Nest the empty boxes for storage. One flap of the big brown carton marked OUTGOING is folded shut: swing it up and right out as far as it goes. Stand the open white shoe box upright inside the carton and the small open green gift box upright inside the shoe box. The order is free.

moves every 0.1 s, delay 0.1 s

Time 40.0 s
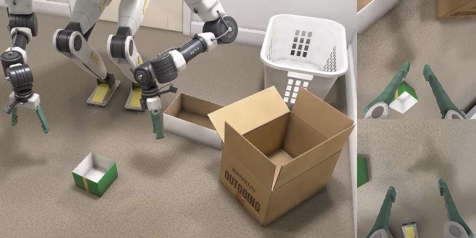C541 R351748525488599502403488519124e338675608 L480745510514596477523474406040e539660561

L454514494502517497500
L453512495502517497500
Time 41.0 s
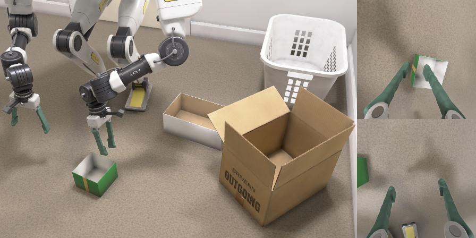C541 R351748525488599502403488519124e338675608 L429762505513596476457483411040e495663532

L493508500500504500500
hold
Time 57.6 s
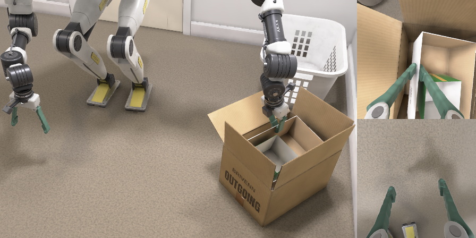C541 R351748525488599502403488519124e338675608 L598740509527595517549502413001e574615549

L503540497
L503531498499500499500
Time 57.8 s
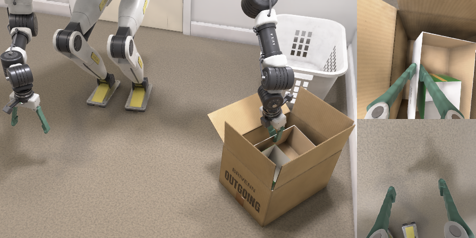C541 R352748525488599502403488519124e338675608 L598751509527595517549502413001e568624546

L503524498499498499500
L502522498498497499500
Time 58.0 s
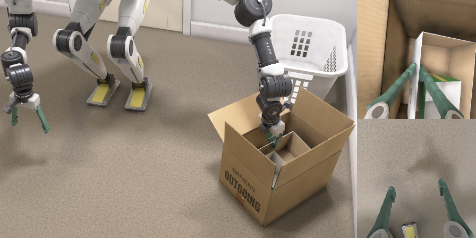C541 R351748525488599502403488519124e338675608 L598759508527595517549501413001e563630543

L502522498499498500500
L502520498499498500500
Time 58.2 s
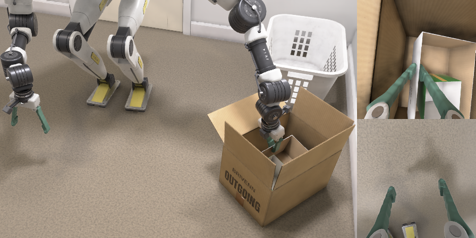C541 R351748525488599502403488519124e338675608 L599764508527595517552501414001e559634541

L500514498
L501509497499499499500
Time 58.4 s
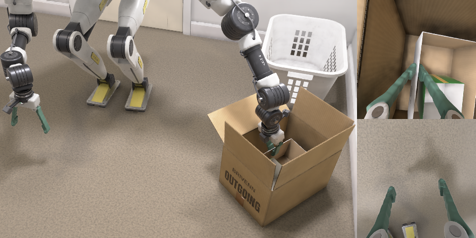C541 R351748525488599502403488519124e338675608 L599768508527595517553501415001e552639536

L502508497499499500500
L500507501500499500534
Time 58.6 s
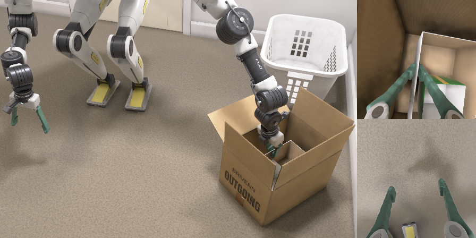C541 R351748525488599502403488519124e338675608 L599770507527595517554500416001e548641534

hold
L500501501
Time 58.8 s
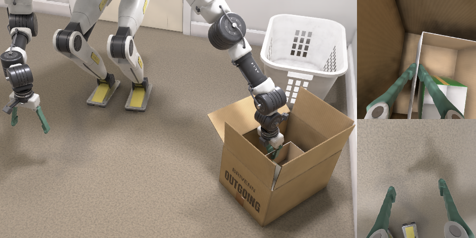C541 R351748525488599502403488519124e338675608 L599772507527595517555500416004e542644530

hold
hold
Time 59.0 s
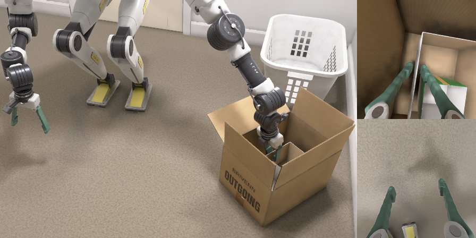C541 R351748525488599502403488519124e338675608 L599772508527595517555499416030e541644530

L500500500
hold
